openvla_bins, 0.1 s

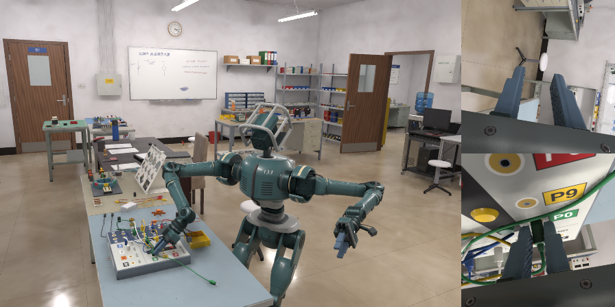R -333 432 1520, -66 74 -14, 43 22 -87, 14. L 386 347 1226, -53 51 -68, -38 -86 -35, 30. Base. Camera 846, 2 -97 -23

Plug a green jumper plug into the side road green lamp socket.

128 128 128 128 128 128 62 128 128 128 128 128 128 69 128 128 128
